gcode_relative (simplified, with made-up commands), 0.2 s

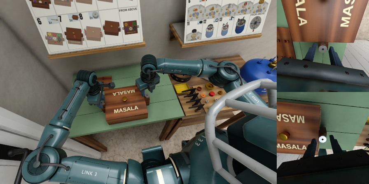R 429 154 121, 0 0 -100, 29 -96 0, 42. L 429 406 101, 0 0 -100, -97 22 0, 40. Base. Camera 77 255 686, 54 -8 -84, -20 -98 -3

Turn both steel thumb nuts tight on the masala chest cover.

T2 G91 G1 X-0.1 Y-0.1 Z0.1 A0.0 B0.0 C14.0 S39.6
